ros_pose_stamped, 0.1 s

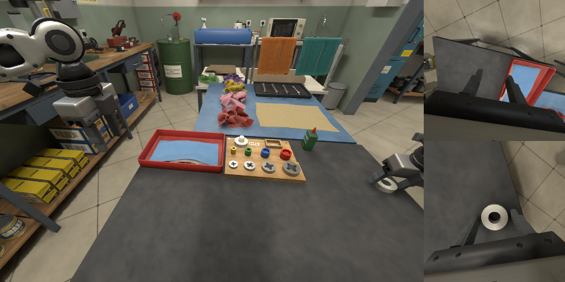R 434 -550 19, 22 -6 -97, -24 -97 0, 69. L 437 253 193, 0 -1 -100, 99 -10 0, 50. Base. Head 0 39. Camera 126 0 439, 78 0 -63, 0 -100 0
right_pose: {position: {x: 0.4340, y: -0.5502, z: 0.0193}, orientation: {x: 0.986, y: -0.122, z: 0.113, w: 0.016}}
right_gripper: {position: 0.0691}
left_pose: {position: {x: 0.4372, y: 0.2527, z: 0.1927}, orientation: {x: 0.742, y: 0.670, z: -0.003, w: 0.002}}
left_gripper: {position: 0.0504}
base: {forward: 0.0000, left: 0.0000, turn_left: 0.000}
head: {pan: 0.000, tilt: 0.681}

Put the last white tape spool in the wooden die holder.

right_pose: {position: {x: 0.4339, y: -0.5493, z: 0.0192}, orientation: {x: 0.986, y: -0.122, z: 0.113, w: 0.016}}
right_gripper: {position: 0.0640}
head: {pan: 0.002, tilt: 0.681}
